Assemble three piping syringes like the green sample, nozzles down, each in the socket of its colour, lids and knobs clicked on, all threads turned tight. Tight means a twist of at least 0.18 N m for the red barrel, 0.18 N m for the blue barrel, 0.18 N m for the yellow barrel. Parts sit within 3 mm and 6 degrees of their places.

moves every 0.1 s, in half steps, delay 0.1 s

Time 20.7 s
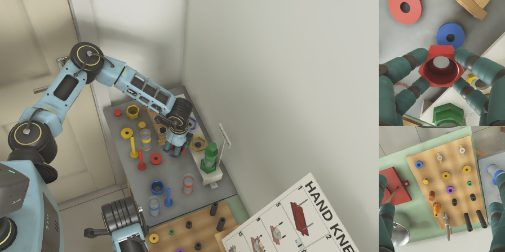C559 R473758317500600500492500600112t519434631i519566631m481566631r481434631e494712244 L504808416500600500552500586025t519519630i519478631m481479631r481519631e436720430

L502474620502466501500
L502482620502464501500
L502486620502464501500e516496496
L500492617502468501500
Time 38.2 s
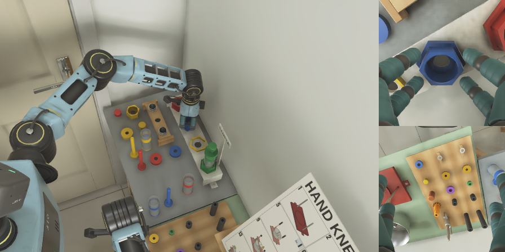C559 R473758317500600500492500600112t519434631i519566631m481566631r481434631e494712244 L513809442500600500514500599043t519530631i519470631m481470631r481530631e445723426

L446456484500474500500
L418474475498456499500
L402498471498444499500
L407518470498446499500
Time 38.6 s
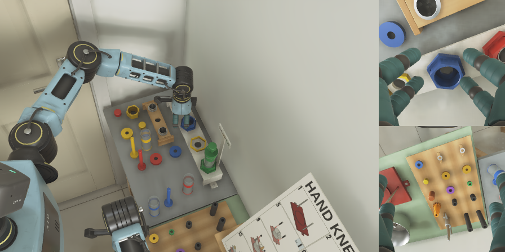C559 R473758317500600500492500600112t519434631i519566631m481566631r481434631e494712244 L504804439500600501496499600043t519530631i519470631m481470631r481530631e434720430

L422530474498456501500
L447534482498472501500
L468530488
L483520495500494500500
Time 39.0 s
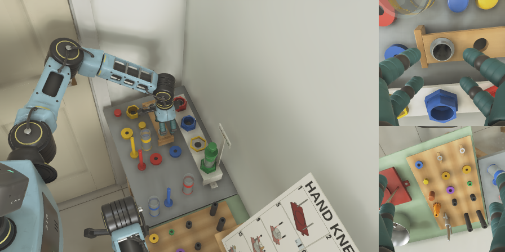C559 R473758317500600500492500600112t519434631i519566631m481566631r481434631e494712244 L492809435500600500472500596043t519530631i519470631m481470631r481530631e422720432

hold
hold
L497498497
hold
